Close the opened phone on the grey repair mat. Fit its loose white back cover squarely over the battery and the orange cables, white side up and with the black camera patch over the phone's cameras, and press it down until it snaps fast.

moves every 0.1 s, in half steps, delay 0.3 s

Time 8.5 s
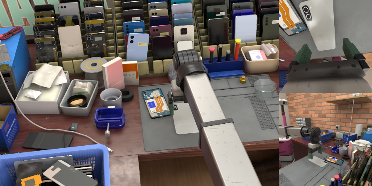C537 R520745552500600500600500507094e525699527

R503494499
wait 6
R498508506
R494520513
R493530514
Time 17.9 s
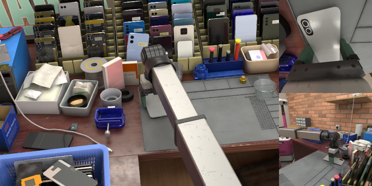C537 R495756578500600501598500521078e501708554

R501522498
R501522498
hold
hold
R501510498
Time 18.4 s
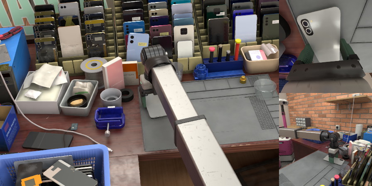C537 R495756578500600500598500521078e501709554

R501502498
R501494498
R501490498
hold
R503492499
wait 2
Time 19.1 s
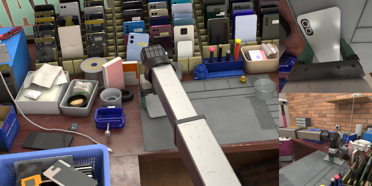C537 R494755578500600501598500521078e501708554

hold
R500498500
hold
R501500498
R503498499500500500516
hold
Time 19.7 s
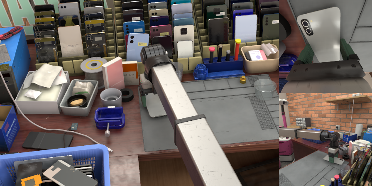C537 R495755578500600501598500521078e501708554

hold
hold
R501494498
R501482498
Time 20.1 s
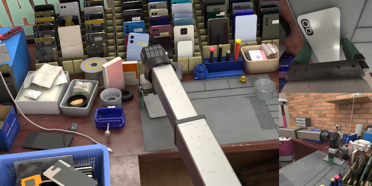C537 R495756578500600501598500521094e501708554

R501464498
R503444495
R505430489
R506426480
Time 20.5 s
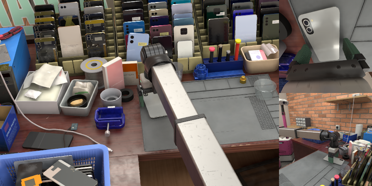C537 R495753578500600501598500521094e501705554

R508428474
R509440470
R509458472
R507476483
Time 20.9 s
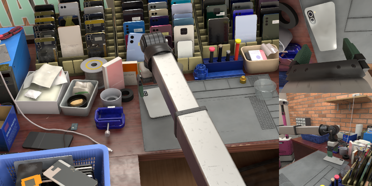C537 R495739575500600501598500521094e502693550

hold
hold
R500498500
hold
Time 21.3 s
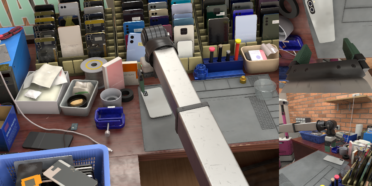C537 R497733571500600501598500521094e503688547

hold
hold
hold
hold
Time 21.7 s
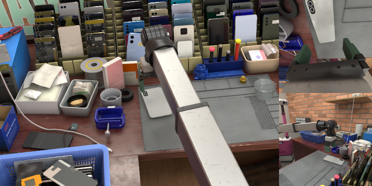C537 R496733571500600500598500521094e503688547

hold
hold
hold
hold
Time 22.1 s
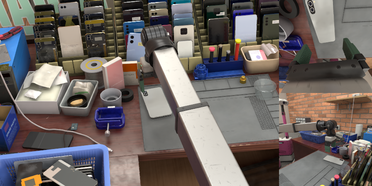C537 R496733571500600500598500521094e503688547

done
